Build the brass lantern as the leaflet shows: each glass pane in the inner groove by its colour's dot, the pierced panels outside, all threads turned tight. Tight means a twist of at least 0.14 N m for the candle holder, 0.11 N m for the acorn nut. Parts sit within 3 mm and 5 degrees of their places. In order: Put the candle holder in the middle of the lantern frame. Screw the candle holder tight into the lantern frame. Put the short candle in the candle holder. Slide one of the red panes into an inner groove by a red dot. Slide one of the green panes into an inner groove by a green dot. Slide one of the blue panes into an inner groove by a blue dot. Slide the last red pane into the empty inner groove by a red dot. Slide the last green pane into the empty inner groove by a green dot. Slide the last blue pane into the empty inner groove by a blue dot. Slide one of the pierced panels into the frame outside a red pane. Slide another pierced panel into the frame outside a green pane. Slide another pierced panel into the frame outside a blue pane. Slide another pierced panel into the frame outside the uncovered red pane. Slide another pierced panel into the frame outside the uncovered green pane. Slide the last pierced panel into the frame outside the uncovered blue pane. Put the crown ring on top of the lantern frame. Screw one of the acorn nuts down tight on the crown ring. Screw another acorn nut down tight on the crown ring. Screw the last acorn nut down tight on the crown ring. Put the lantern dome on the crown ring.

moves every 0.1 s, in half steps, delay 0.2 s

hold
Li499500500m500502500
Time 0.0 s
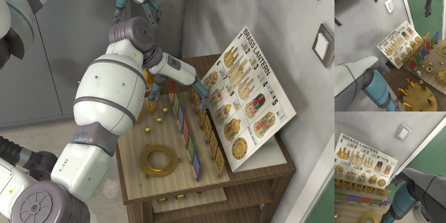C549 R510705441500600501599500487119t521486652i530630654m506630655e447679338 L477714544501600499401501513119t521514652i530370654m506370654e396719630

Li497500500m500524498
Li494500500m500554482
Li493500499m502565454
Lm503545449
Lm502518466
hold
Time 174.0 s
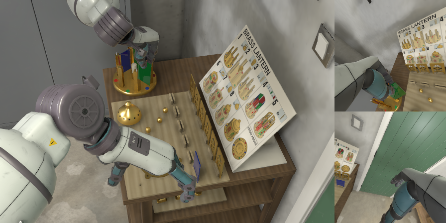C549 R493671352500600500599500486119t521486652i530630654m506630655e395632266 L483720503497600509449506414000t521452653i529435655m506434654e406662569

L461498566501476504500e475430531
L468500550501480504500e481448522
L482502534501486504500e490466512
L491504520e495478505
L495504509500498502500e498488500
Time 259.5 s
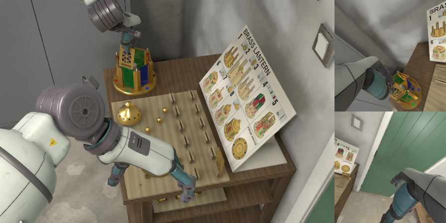C549 R493671352500600500599500486119t521486652i530630654m506630655e395632266 L472722517493599509464506407000t522452653i530434654m506435654e402635575

L504504499
L504504499
L504506497
L504506497
L502506500
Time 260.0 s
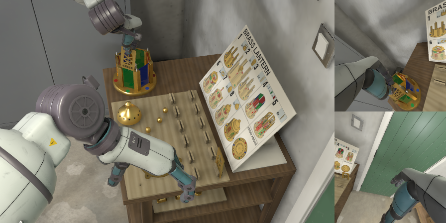C549 R493671352500600500599500486119t521486652i530630654m506630655e395632266 L473724517493599509464506407000t522452653i530434654m506435654e403636575

L502506500
L500508500
hold
hold
hold
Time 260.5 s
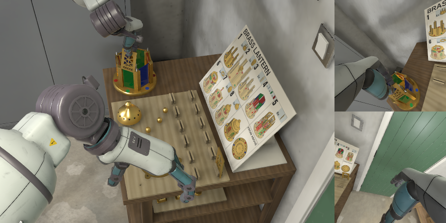C549 R493671352500600500599500486119t521486652i530630654m506630655e395632266 L474726517493599509464506407000t522452653i530434654m506435654e404637574

L498502500499500496500
L496502501497500494500
L494504501497500494500
L494504503499500492500
L492506503499500492500e491498508
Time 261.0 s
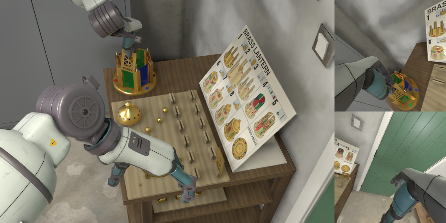C549 R493671352500600500599500486119t521486652i530630654m506630655e395632266 L473726517496600507464506407000t522452653i530433654m506435654e402637576

L492506501499500492500
L492514501499500492500
L492524503497500492500
L492538503497500494500
L494546503499500494500
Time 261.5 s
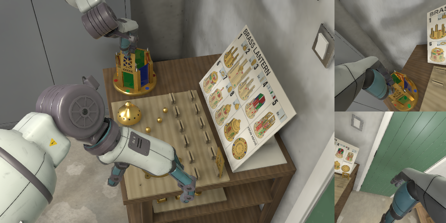C549 R493671352500600500599500486119t521486652i530630654m506630655e395632266 L471729518503600506464507407000t522452653i530433654m506435654e399639578

L498554500499500496500e505526495
L500554500e509524492
L500542498e507522493
L498528500
L498512500
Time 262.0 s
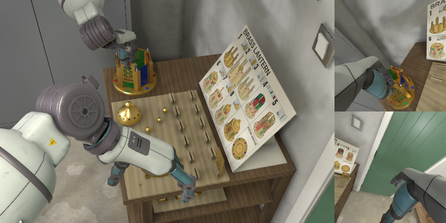C549 R493671352500600500599500486119t521486652i530630654m506630655e395632266 L471742518506600505465507407000t522452653i530434654m506435654e400647577

hold
L500502500
hold
Lt501484495i499510496m501506498
Lt500494498i500504498m500502499
Lt500500499i500499500m500499500
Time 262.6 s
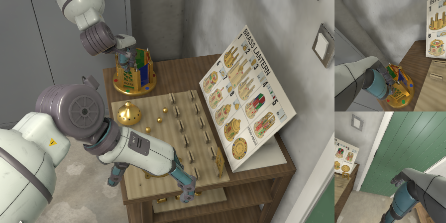C549 R493671352500600500599500486119t521486652i530630654m506630655e395632266 L471745518506600505465507407000t522452653i530434654m506435654e400648577

Lt500501500
Li500499500m500499500
Lt500501500i500499500m500499500
Lt500502499i500497500m500496500
L500500500t500506499i500493500m500490500
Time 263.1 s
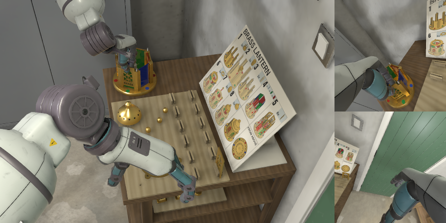C549 R493671352500600500599500486119t521486652i530630654m506630655e395632266 L471745518506600505465507407001t521454653i530432654m506434654e400648577

Lt500510500i500490500m500485500
Lt500507501m500488501
Lm500496501
Lm500501501
hold
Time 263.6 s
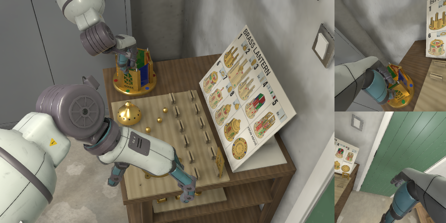C549 R493671352500600500599500486119t521486652i530630654m506630655e395632266 L471745518506600505465507407023t521463653i530421654m506419654e400648577

hold
L500498500
L500484500
L502470500
L507464493500502500500
L511468484500504502500e511478492
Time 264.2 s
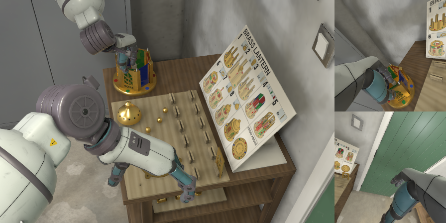C549 R493671352500600500599500486119t521486652i530630654m506630655e395632266 L471740518506600505465507407023t521464653i530421654m506420655e399646578

L525482469500510502500e525484481
L539494455500514500500e536494471
L550504436500518502500e548502461
L560500426500522500500e555498452
L563502420498524500500e554500448
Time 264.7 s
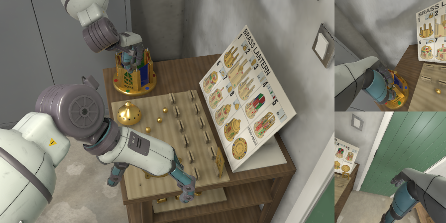C549 R493671352500600500599500486119t521486652i530630654m506630655e395632266 L481737506506600505453507412023t521464653i530421654m506420655e407643571

L565502420498524500500e551500446
L565500420500526500500e549500445
L565502420500526500500e547502445
L565502420498524500500e545502443
L565500420498524498500e541502444
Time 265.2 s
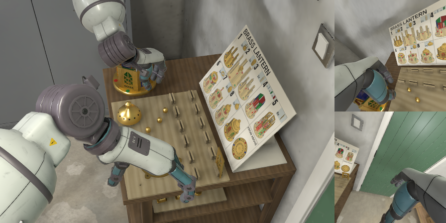C549 R493671352500600500599500486119t521486652i530630654m506630655e395632266 L497738486505600504435506424023t521464653i530421654m506420655e422643556

L565500420498526498500e539502442
L565502420498526500500e536506441
L565500420500526500500e534506439
L565500420500524498500e532506438
L565502420498524498500e532508438
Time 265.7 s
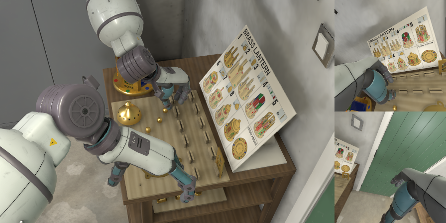C549 R493671352500600500599500486119t521486652i530630654m506630655e395632266 L515738464504600502419505441023t521464653i530421654m506420655e433644539

L565502420498526498500e529508436
L565502420500526498500e527510434
L567500421500524498500e524510431
L563504422498524498500e522516431
L560500426498524498500e517514434
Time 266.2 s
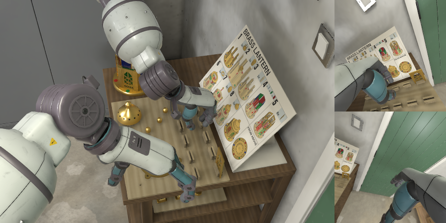C549 R493671352500600500599500486119t521486652i530630654m506630655e395632266 L535739440504600501407504463023t521464653i530421654m506420655e442646519

L552500436500520498500e512524443
L542500450500516498500e507542458
L526504465498510498500e502546475
L519500480497506496500e500530486
L511500494500504498500e499514494
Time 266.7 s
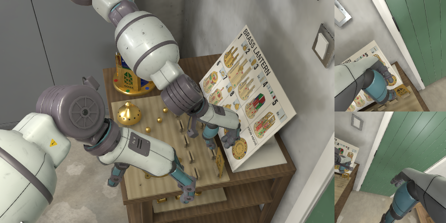C549 R493671352500600500599500486119t521486652i530630654m506630655e395632266 L546738425504600500403503478023t521464653i530421654m506420655e445654505

hold
hold
L500500500
L500502500
L500514500500500498500e496526503
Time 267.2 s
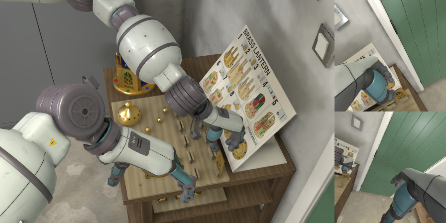C549 R493671352500600500599500486119t521486652i530630654m506630655e395632266 L547738425504600500402504479023t521464653i530421654m506420655e445656504

L500528500e492550501
L500540500e490562500
L502540502e487558496
L498536500e487548496
L500522498e491534497
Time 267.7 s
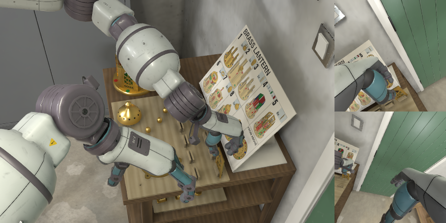C549 R493671352500600500599500486119t521486652i530630654m506630655e395632266 L547746425504600500402504479023t521464653i530421654m506420655e443668504

L500512500e496518499
hold
hold
hold
hold
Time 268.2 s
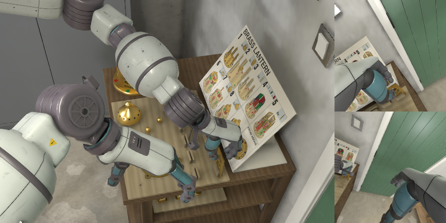C549 R493671352500600500599500486119t521486652i530630654m506630655e395632266 L547749425505600500402505479023t521464653i530421654m506420655e442672504

hold
L500500500t500496500i500502501m500504500
Lt500495500i500503501m500505500
Lt500495500i500505500m500506500
Lt500495500i500507500m500506500
Lt500496500i500506500m500506500
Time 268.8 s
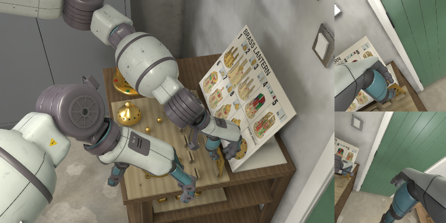C549 R493671352500600500599500486119t521486652i530630654m506630655e395632266 L547749425505600500402505479013t522459653i530425655m506426655e442672504

Lt500496500i500506500m500506500
Lt500496500i500507500m500506500
Lt500496500
Lt500499500i500503499m500501499
Lt501491497i500506497m500503498
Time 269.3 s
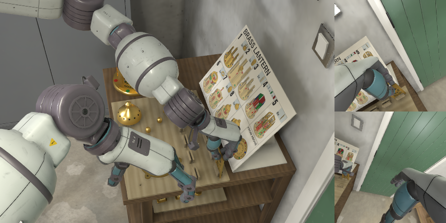C549 R493671352500600500599500486119t521486652i530630654m506630655e395632266 L547749425505600500402505479000t522454654i530434656m506434655e442672504

Lt502482493i499511495m500506496
Lt502477491i499515494m501508496
hold
L500490500e498504502
L500476500m500508496e495512505
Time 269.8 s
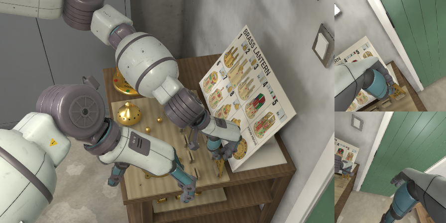C549 R493671352500600500599500486119t521486652i530630654m506630655e395632266 L547749425505600500402505479000t522452653i530435655m506434654e442672504

L498462502e496506511
L495452505
L487450517500504500500
L477456532502512500500
L465468553502518500500
